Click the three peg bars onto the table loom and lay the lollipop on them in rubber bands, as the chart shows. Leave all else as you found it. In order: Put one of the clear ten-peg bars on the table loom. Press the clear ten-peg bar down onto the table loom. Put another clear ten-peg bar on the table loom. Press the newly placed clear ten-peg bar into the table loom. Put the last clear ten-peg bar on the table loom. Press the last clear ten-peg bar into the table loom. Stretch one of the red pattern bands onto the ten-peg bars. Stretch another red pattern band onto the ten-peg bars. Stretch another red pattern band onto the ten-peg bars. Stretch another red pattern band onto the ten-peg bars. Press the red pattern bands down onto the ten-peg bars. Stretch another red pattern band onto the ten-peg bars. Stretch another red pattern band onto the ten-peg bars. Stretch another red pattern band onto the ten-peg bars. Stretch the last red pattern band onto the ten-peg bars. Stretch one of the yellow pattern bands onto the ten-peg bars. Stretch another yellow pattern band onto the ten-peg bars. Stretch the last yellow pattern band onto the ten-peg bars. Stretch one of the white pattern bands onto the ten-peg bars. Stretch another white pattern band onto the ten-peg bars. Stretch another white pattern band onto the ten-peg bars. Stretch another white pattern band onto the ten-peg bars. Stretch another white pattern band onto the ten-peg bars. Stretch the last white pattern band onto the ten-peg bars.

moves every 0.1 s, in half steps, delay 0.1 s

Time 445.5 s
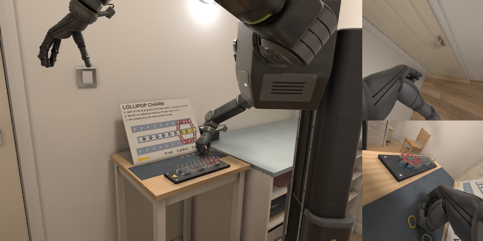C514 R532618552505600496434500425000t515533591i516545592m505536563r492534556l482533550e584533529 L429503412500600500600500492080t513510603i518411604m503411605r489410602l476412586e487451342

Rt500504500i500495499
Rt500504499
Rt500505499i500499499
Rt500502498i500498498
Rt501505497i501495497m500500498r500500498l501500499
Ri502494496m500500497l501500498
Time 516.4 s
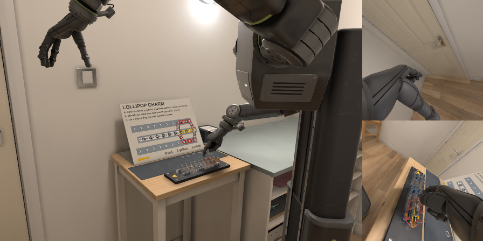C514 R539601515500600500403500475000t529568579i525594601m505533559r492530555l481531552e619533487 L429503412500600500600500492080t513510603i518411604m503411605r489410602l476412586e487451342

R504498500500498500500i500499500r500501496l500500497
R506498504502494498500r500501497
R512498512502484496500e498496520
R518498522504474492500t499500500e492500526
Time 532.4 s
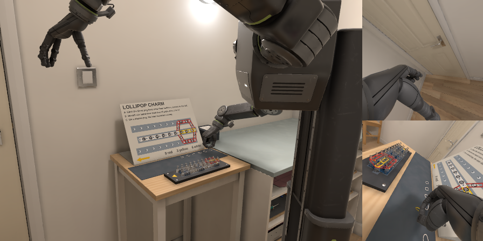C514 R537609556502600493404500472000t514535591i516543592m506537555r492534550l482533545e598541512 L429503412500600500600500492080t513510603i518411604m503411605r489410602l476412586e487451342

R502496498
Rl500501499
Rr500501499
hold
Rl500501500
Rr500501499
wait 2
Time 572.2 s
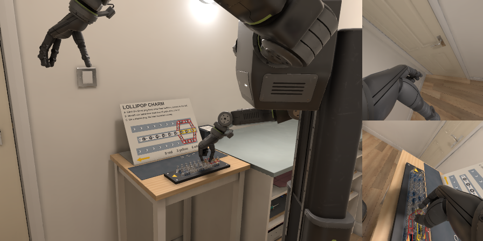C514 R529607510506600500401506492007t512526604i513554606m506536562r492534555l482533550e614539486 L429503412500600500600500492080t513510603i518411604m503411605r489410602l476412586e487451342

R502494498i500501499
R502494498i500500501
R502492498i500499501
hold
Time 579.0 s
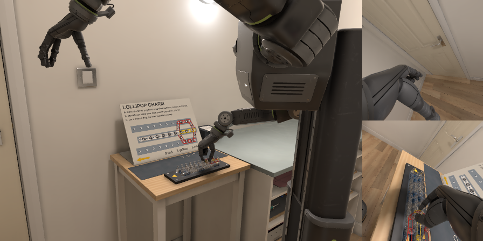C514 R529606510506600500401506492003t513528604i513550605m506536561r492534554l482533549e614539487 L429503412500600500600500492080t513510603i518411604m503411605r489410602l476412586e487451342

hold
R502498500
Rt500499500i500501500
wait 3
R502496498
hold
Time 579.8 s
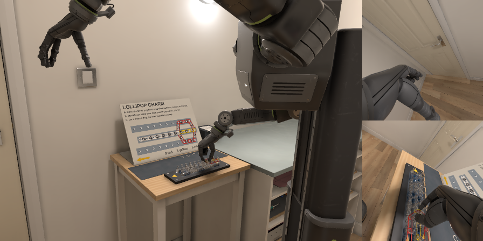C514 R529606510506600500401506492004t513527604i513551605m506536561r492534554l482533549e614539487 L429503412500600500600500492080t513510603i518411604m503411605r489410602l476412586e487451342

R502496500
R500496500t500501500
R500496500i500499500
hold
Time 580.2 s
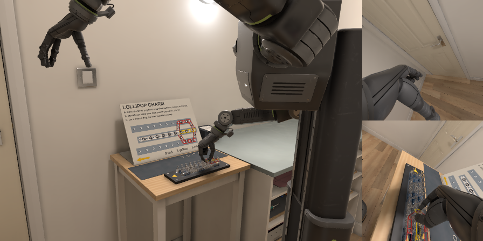C514 R529606510506600500401506492004t513527604i513551605m506536561r492534554l482533549e615539487 L429503412500600500600500492080t513510603i518411604m503411605r489410602l476412586e487451342

R502496498
hold
Ri500501500
hold
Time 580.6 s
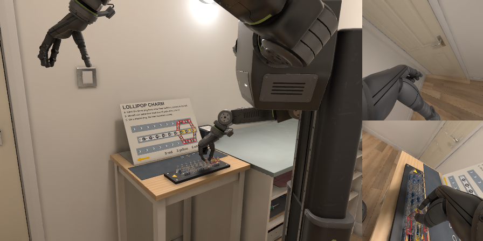C514 R529605510506600500401506492003t513528604i513550605m506536561r492534554l482533549e615539487 L429503412500600500600500492080t513510603i518411604m503411605r489410602l476412586e487451342

Rt500499500
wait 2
R502498500
R502498502
hold
R502498502t500501500
R502496500i500499500
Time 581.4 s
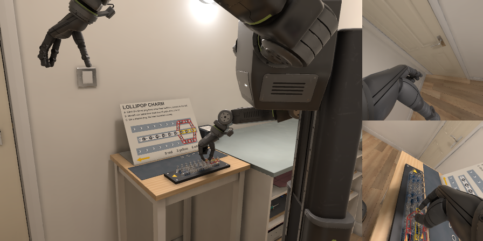C514 R529605510506600500401506492004t513527604i513551605m506536561r492534554l482533549e615539487 L429503412500600500600500492080t513510603i518411604m503411605r489410602l476412586e487451342

hold
R502494498
hold
Ri500501500
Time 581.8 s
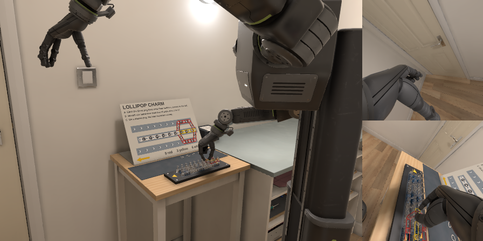C514 R529604510506600500401506492003t513528604i513550605m506536561r492534554l482533549e615539487 L429503412500600500600500492080t513510603i518411604m503411605r489410602l476412586e487451342

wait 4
Rt500499500
hold
hold
R502498500
R502496500
R502494502
R502494500t500499500i499502500m500500502r500500501l500500501
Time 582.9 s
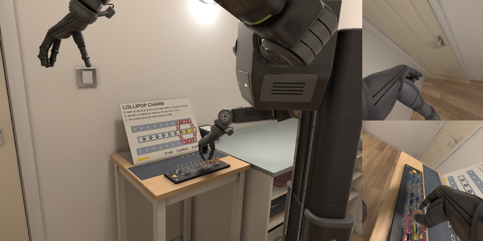C514 R529604510506600500401506492004t513527604i513551605m506536561r492534554l482533549e615538487 L429503412500600500600500492080t513510603i518411604m503411605r489410602l476412586e487451342

R502494500
R502494500
hold
hold
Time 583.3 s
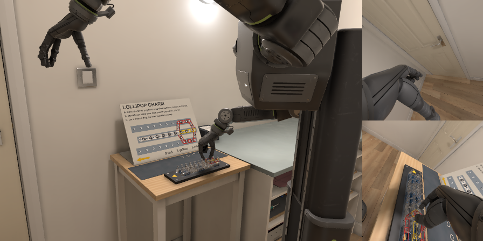C514 R529603510506600500401506492006t513526604i513553605m506536563r492534555l482533550e615538487 L429503412500600500600500492080t513510603i518411604m503411605r489410602l476412586e487451342

hold
R502498498
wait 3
R502500498500500506500t500496500i500504500
R504500498500500510500t500495500i500505500
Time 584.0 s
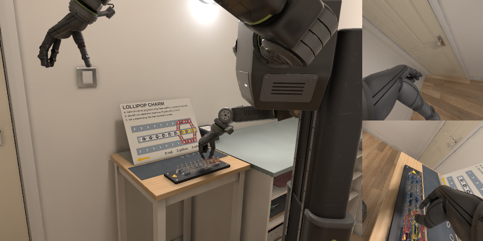C514 R529603510506600500401506492006t513526604i513553605m506536563r492534555l482533550e615538487 L429503412500600500600500492080t513510603i518411604m503411605r489410602l476412586e487451342

R506500498498500518500
R508500498498500522500
R508502498498500520500
R506502498498500514500
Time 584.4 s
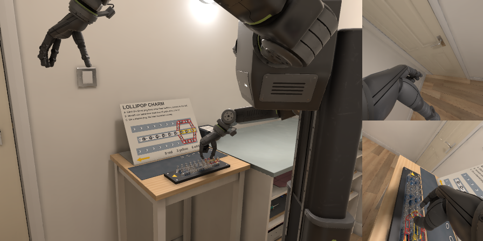C514 R529603510497600500400497492013t512521604i513557605m506536563r492534555l482533550e617536487 L429503412500600500600500492080t513510603i518411604m503411605r489410602l476412586e487451342

R504500498500500508500
hold
hold
hold
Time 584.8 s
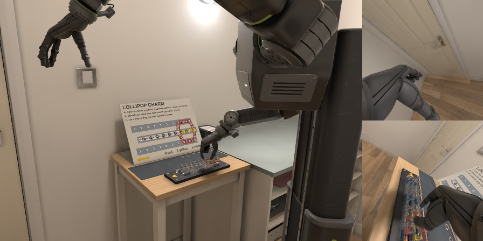C514 R530603510492600499401492492013t512521604i513558605m506536563r492534555l482533550e619534487 L429503412500600500600500492080t513510603i518411604m503411605r489410602l476412586e487451342

hold
R502504500
R502508500
R502510500
R502510498
R502510498
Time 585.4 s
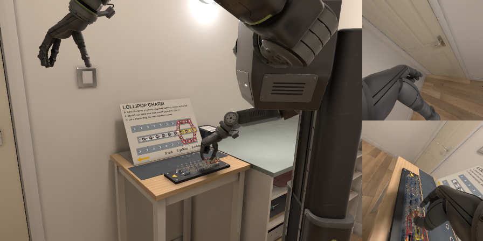C514 R530604510492600499401492492013t512521604i513558605m506536563r492534555l482533550e619534487 L429503412500600500600500492080t513510603i518411604m503411605r489410602l476412586e487451342

R502510498500500502500
R502510500t500500501
R502510500
hold
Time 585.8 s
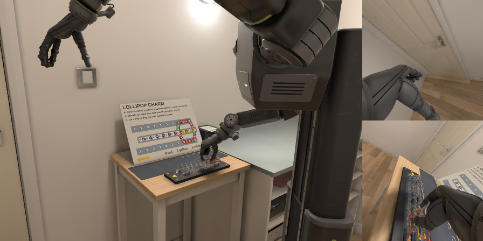C514 R530606510491600499401491492013t512521604i513557605m506536563r492534555l482533550e618535487 L429503412500600500600500492080t513510603i518411604m503411605r489410602l476412586e487451342

hold
hold
R502500498
hold
hold
Rt501500500
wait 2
Rt501502500
Rt500505500i500496501
hold
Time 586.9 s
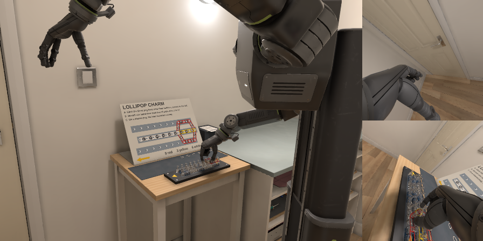C514 R530607510491600499401491492013t513521605i513557605m506536563r492534555l482533550e618535487 L429503412500600500600500492080t513510603i518411604m503411605r489410602l476412586e487451342

Ri500496500
hold
R500500498
Rt501503499
hold
Rt501503499
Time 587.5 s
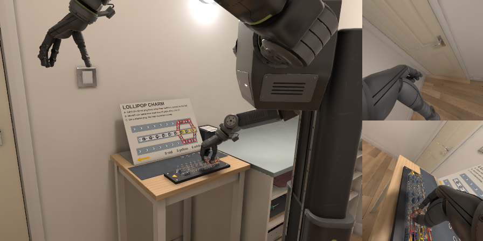C514 R530607510491600499401491492007t512525605i513553605m506536563r492534555l482533550e618535487 L429503412500600500600500492080t513510603i518411604m503411605r489410602l476412586e487451342

Rt501503499
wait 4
R500496498
hold
R500494498
R500494498t502503500
R502492498
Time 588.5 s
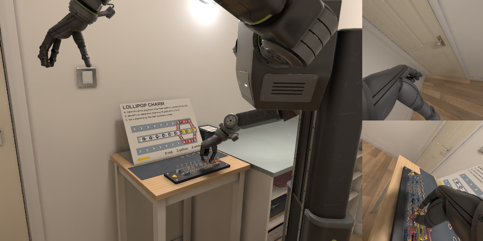C514 R529607510491600499401491492006t512526604i513553605m506536563r492534555l482533550e618535487 L429503412500600500600500492080t513510603i518411604m503411605r489410602l476412586e487451342

R502492498
R502492498t501501500
R502492498
R502490498t501499500
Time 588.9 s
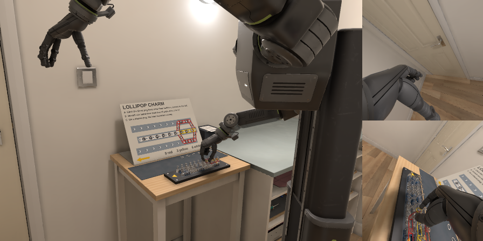C514 R529606510491600499401491492004t513528604i513553605m506536563r492534555l482533550e618535487 L429503412500600500600500492080t513510603i518411604m503411605r489410602l476412586e487451342

R502490500
R502490500t500498500
R502492500
R502492500
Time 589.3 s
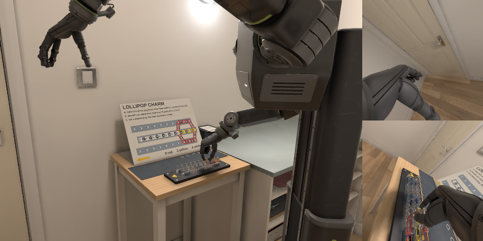C514 R529604510491600499401491492005t514527604i513553605m506536563r492534555l482533550e619534487 L429503412500600500600500492080t513510603i518411604m503411605r489410602l476412586e487451342

Rt499499500
R502496498
hold
hold
hold
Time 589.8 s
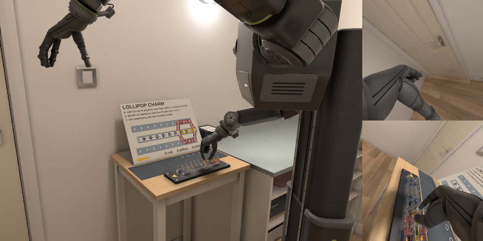C514 R529603509491600499401491492006t513526604i513553605m506536563r492534555l482533550e619534487 L429503412500600500600500492080t513510603i518411604m503411605r489410602l476412586e487451342

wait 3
Rt500504500i500495500
hold
Rt500504500
Rt500504500i501495500
Rt500504500i501495500
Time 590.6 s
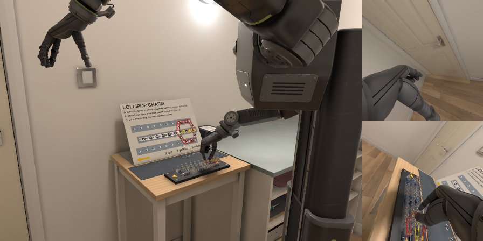C514 R529603509491600499401491492001t513529604i513549605m506536563r492534555l482533550e619534487 L429503412500600500600500492080t513510603i518411604m503411605r489410602l476412586e487451342

Rt500504500i501495500
Rt500504500i501496499
Rt500504500i500497499
Rt500501499i500497499
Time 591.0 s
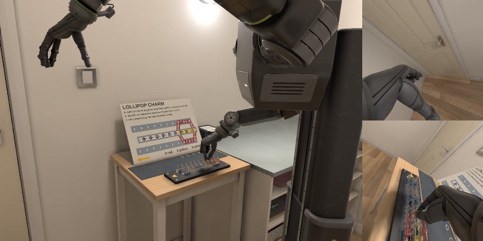C514 R529603509491600499401491492000t513533604i514544606m506536563r492534555l482533550e619534487 L429503412500600500600500492080t513510603i518411604m503411605r489410602l476412586e487451342

Rt500504498i500494498m500500498r500500499l500500499
Ri501494498m500500497r500500497l500500498
hold
Rm500500497l500500498
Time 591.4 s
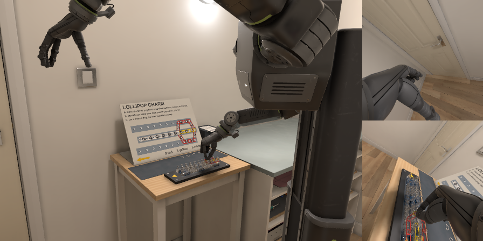C514 R529603509491600499401491492000t513534604i514542605m506537561r492534554l482533549e619534487 L429503412500600500600500492080t513510603i518411604m503411605r489410602l476412586e487451342

Rr500500498l500500498
Rm500500498
hold
hold
Ri501496499
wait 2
Rt500503499
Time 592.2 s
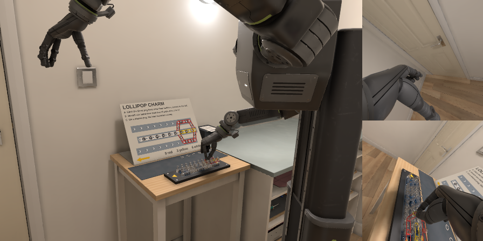C514 R529603509491600499401491492000t513533604i515542605m506537558r492534551l482533546e619534487 L429503412500600500600500492080t513510603i518411604m503411605r489410602l476412586e487451342

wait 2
R500498500500500496500t500502499i500498499
R500496500500500494500t500496500i499506501m500500502r500500502l501500501
R500494500500500492500t500490500i498514500m499500504l500500502
R500494500502500492500t500488500i498515500m499500504l500500503
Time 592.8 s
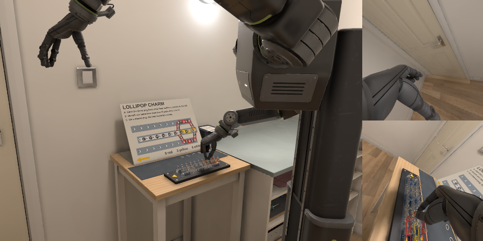C514 R529603510493600499401493492000t512532604i514544606m506536559r492534552l482533547e619534487 L429503412500600500600500492080t513510603i518411604m503411605r489410602l476412586e487451342

Rr499500502
R502498500m500500501
Rr500500502
hold
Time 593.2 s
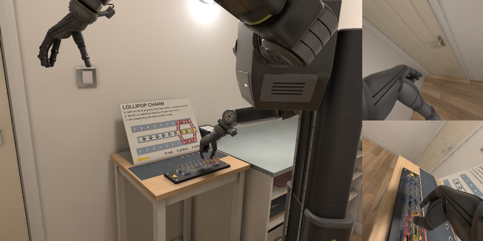C514 R529603510496600500400496492014t512521604i513557605m505537562r491534554l482533549e618535487 L429503412500600500600500492080t513510603i518411604m503411605r489410602l476412586e487451342

Rl501500501
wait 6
R500500498500500496500
R500502498500500492500
R498504498500500486500
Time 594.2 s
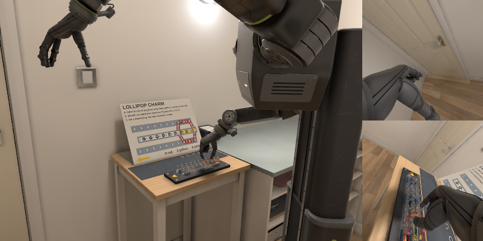C514 R529603510497600500400497492014t512520604i513558605m505536562r492534555l483533550e618535487 L429503412500600500600500492080t513510603i518411604m503411605r489410602l476412586e487451342

R500506498500500482500e482522498
R500506498502500484500
R500506500502500488500
R500508498
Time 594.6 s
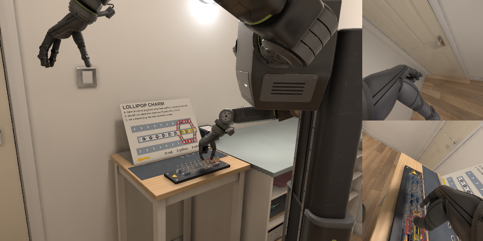C514 R529604510506600500400505492014t512520604i513558605m505536562r492534555l483533550e615538487 L429503412500600500600500492080t513510603i518411604m503411605r489410602l476412586e487451342

R502510498500500496500
R502512498
R502512500
R502512500
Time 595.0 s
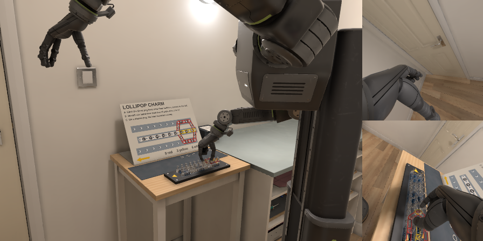C514 R529606509509600500401509492014t512520604i512558605m505536562r492534555l483533550e614539487 L429503412500600500600500492080t513510603i518411604m503411605r489410602l476412586e487451342

R500510498t501501501
R502508498
R502504498
hold
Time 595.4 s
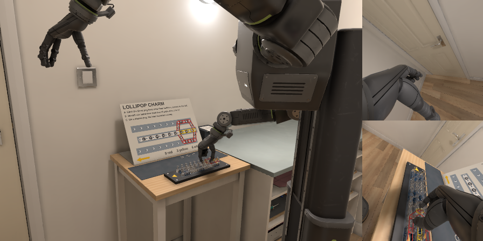C514 R529607510509600500401509492014t512520605i512558605m505536562r492534555l483533550e614540487 L429503412500600500600500492080t513510603i518411604m503411605r489410602l476412586e487451342

Rt501501500
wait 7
R504498498t502501499
Ri501499500
R506498498
R506496498
Rt501500500i500499500
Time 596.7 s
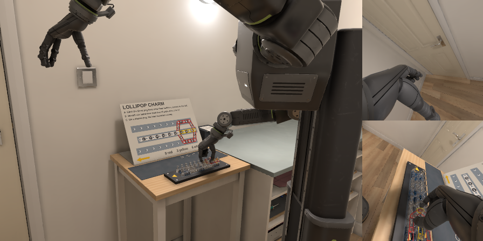C514 R529608510509600500401509492013t513522604i513558605m505536562r492534555l483533550e614540487 L429503412500600500600500492080t513510603i518411604m503411605r489410602l476412586e487451342

R506496498
R504496498t501499501i500498500
R504494498
R504494498
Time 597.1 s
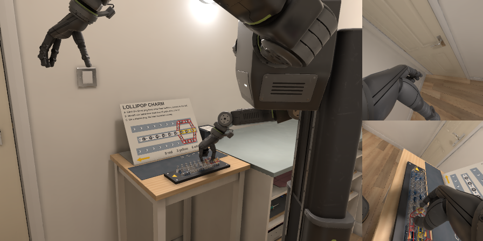C514 R530607510509600500401509492013t513522604i513559606m505536562r492534555l483533550e614539487 L429503412500600500600500492080t513510603i518411604m503411605r489410602l476412586e487451342

Rt501499500
hold
hold
Ri500499499
hold
Rt500501500
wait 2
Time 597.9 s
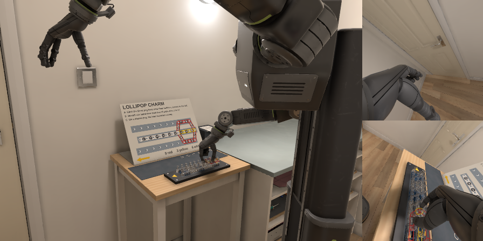C514 R530607510509600500401509492014t513520605i513556605m505536562r492534555l483533550e615539487 L429503412500600500600500492080t513510603i518411604m503411605r489410602l476412586e487451342

hold
R502500498500500504500i499501501
R502500498500500510500
R500500498498500516500
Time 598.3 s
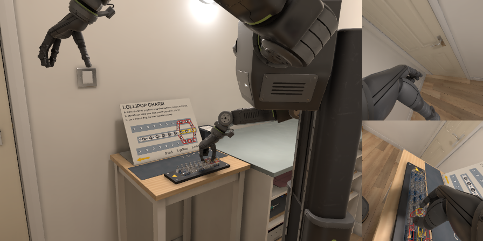C514 R530607510508600500401508492013t513521605i512557605m505536562r492534555l483533550e615539487 L429503412500600500600500492080t513510603i518411604m503411605r489410602l476412586e487451342

R500502498498500520500t500501500i500501500
R498502500498500520500
hold
R500500498500502508500
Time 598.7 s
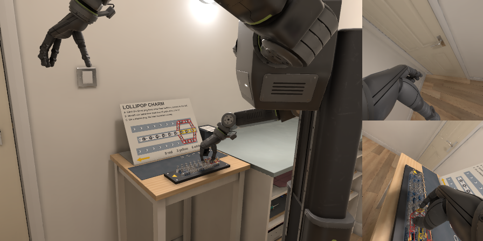C514 R530607510497600499400497492013t513521605i512556605m505536562r492534555l483533550e617537486 L429503412500600500600500492080t513510603i518411604m503411605r489410602l476412586e487451342

Ri500502500
hold
R502498498500500502500
hold
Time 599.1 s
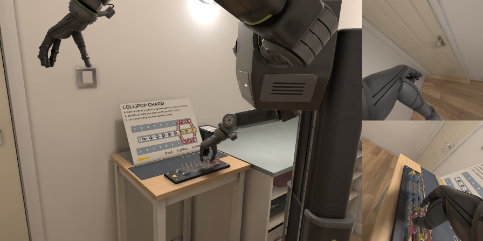C514 R529607510495600499400495492014t512521605i512558605m505536562r492534555l483533550e617536486 L429503412500600500600500492080t513510603i518411604m503411605r489410602l476412586e487451342

hold
hold
Rt500505499i500497500
Rt501504499i501498499
Rt501506499i501496499m500500498r500500498l500500498
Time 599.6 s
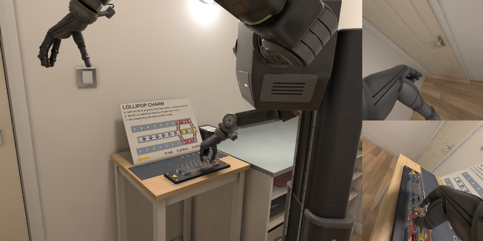C514 R530607510495600499400495492012t512522604i513557605m505536562r492534555l483533550e617536486 L429503412500600500600500492080t513510603i518411604m503411605r489410602l476412586e487451342

Ri501497499m500500497
Rr500500497l500500498
Rm500500498l500500498
Ri500499500m500500498r500500498l500500498
hold
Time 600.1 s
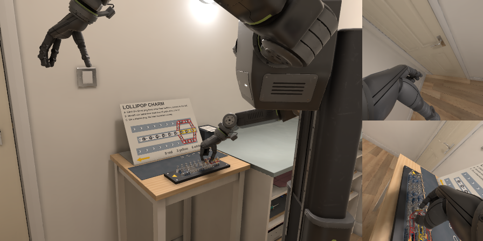C514 R529607510495600499400495492008t512525604i514554604m505537559r492534552l482533547e617536486 L429503412500600500600500492080t513510603i518411604m503411605r489410602l476412586e487451342

hold
Rt501503499i500499500
hold
hold
Rt501502500r499501499
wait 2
Ri500499500
hold
Rt501502500
hold
Ri500499500
hold
Rt500497501i499501501m500500502r500500502l500500502
Rt501496501i499502501
Rt501496501m500500502
Rm500500502r500500502l500500501
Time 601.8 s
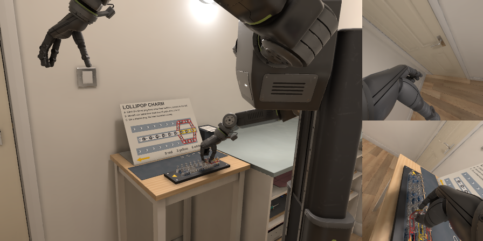C514 R529607510495600499400495492006t512526604i513553605m505536559r491535552l482533548e617536486 L429503412500600500600500492080t513510603i518411604m503411605r489410602l476412586e487451342

Rm500500502l500500501
Rt502498500r500500502
Ri500501500m500500502
Rl501500501
